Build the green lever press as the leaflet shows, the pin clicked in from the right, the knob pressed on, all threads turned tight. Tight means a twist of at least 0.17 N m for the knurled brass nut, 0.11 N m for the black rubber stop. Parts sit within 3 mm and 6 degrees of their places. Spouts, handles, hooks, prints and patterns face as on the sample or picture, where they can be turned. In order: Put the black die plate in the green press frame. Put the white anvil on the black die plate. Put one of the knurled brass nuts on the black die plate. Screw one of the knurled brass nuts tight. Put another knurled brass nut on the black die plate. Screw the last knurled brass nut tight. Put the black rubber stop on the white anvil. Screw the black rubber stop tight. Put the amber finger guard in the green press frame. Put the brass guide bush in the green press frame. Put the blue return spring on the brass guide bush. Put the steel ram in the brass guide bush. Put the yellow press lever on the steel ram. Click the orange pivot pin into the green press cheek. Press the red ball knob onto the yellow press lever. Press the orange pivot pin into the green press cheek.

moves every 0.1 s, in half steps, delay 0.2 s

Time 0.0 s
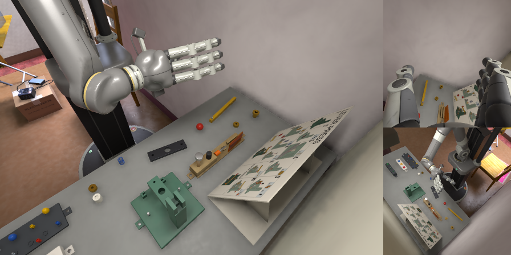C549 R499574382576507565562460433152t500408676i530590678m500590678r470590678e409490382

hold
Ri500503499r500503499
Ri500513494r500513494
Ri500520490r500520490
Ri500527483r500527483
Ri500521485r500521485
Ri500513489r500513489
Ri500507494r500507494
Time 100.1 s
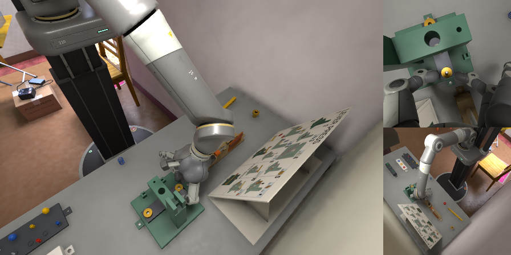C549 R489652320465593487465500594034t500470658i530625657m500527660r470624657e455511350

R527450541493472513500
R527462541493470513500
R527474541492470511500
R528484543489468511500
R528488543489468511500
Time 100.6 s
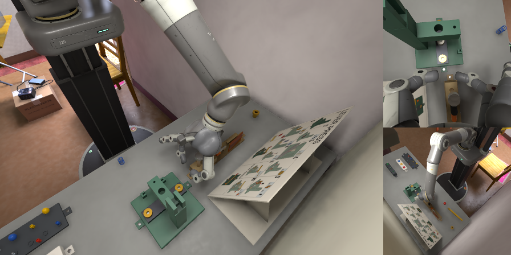C549 R496638330462588472442501582034t500470658i530625657m500527660r470624657e460502359

R528494543489470511500
R529498542489470511500
R529500542487468510500
R528500543489468509500
R528500543489468509500
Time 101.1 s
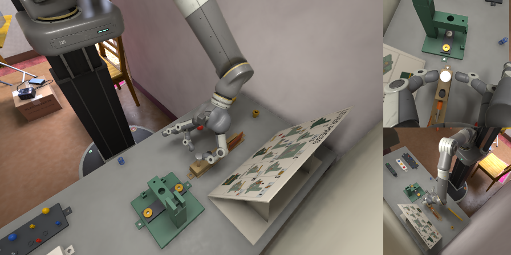C549 R504636341465580452421501561034t500470658i530625657m500527660r470624657e469501372

R529500542487468507500
R529502542486468506500
R527504541486470506500
R520516525489474506500
R513530507492480503500
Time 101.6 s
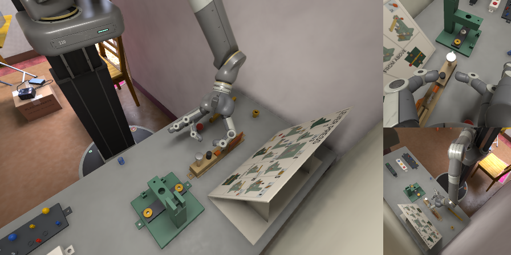C549 R513636352477571434406501534034t500470658i530625657m500527660r470624657e477502386

R504532493494488500500
R500524489
R498512493
hold
hold
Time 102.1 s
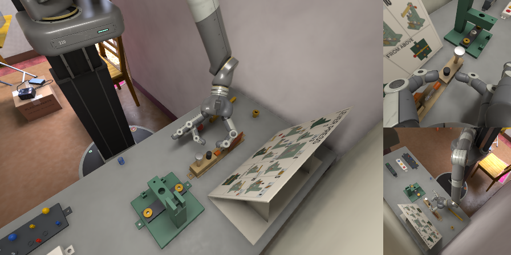C549 R515643353484566427402500521034t500470658i530625657m500527660r470624657e482509392

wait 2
R497508494
R497518489501500501500
R495530482
R495536476
R494532477
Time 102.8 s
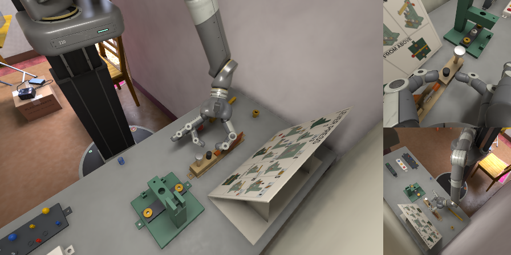C549 R515645352484567427402500522034t500470658i530625657m500527660r470624657e482511391

R496520485
R497510494
hold
hold
hold
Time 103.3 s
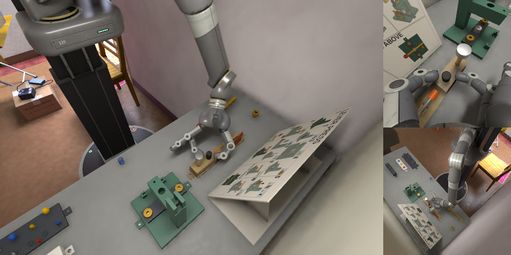C549 R514652347484567428402500521034t500470658i530625657m500527660r470624657e483517389

Rt500505500m500495500
hold
Rm500495500
Rt500503500m500495500
Rt500503500m500495500
Rt500503500m500495500
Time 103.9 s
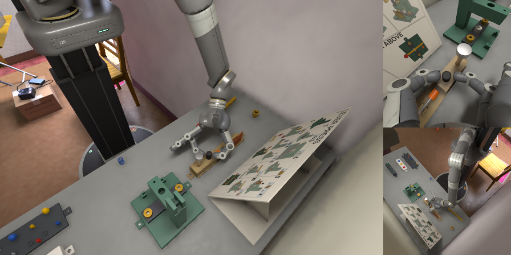C549 R514652347484567428402500521024t500475658i530625657m500522660r470624657e483516389

Rt500504500m500495500
Rt500504500m500495500
Rt500501499i500499501m500496498r500499501
Rt500503497i500493506m500492495r500496504
Rt500506496m500489493r500492507
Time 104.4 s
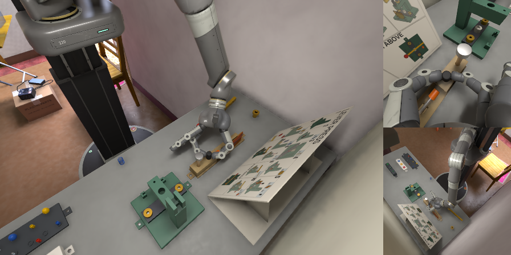C549 R514652347484567428402500521016t500478659i530625657m500517661r470624657e483516389

Ri500492506r500492507
R500494500t500507497i500492506m500489495r500492506
R500482500i500492506r500492506
R491466497500498500500i500492505r500493505
R477448495500494500500i500492505r500493505
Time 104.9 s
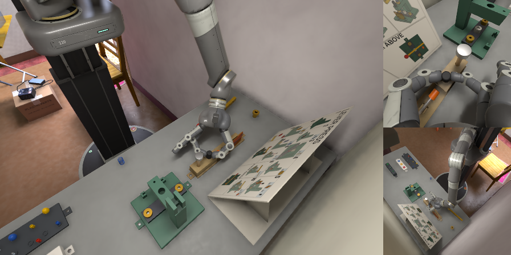C549 R514651347484567428402500521014t500478657i530614666m500516659r470614666e482516389

R459436491500488500500i500492505r500496503
R439434488500480500500i500492505r500498501
R425436486500476500500i500493504r500500499e457412486
R422438483500476500500e452418484
R423442476499476501500e449426481
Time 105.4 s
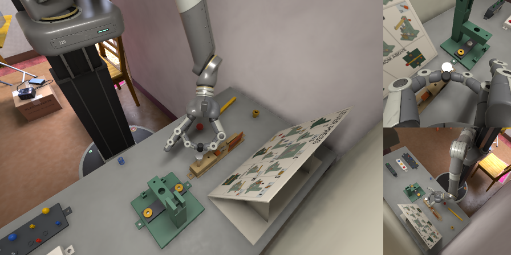C549 R503635345493567426400500509014t500478657i530602674m500516659r470605672e477499389

R422448466499472501500
R423462453500470500500i500498501
R428478439500468500500
R438496429499466501500
R446512420500466500500
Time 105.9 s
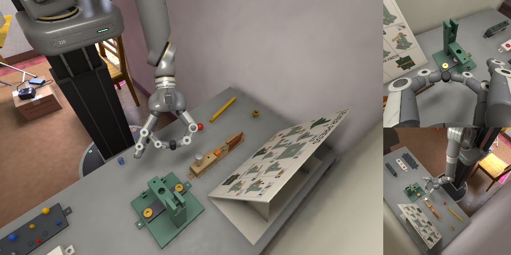C549 R481622334516567427402500479014t500478657i530598676m500516659r470602674e459477378

R458526426500470500500
R471536435500476500500
R488538455500484500500
R500530475
R507518490
